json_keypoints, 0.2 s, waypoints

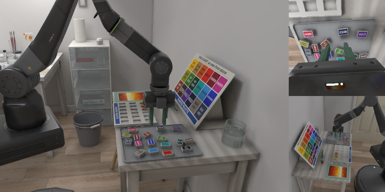R 475 -326 864, 0 0 -100, 93 -37 0, 39. Base. Camera 2 -936 1292, 51 77 -39, 83 -55 2
{"arm": {"points": [475.0, -326.4, 983.8, 447.3, -314.8, 863.8, 502.4, -336.9, 863.7]}, "base": [0.0, 0.0, 0.000]}

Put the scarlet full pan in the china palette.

{"arm": {"points": [456.0, -374.5, 983.6, 428.5, -363.9, 863.5, 483.8, -385.2, 863.6]}, "base": [-0.2, 0.1, 0.000]}
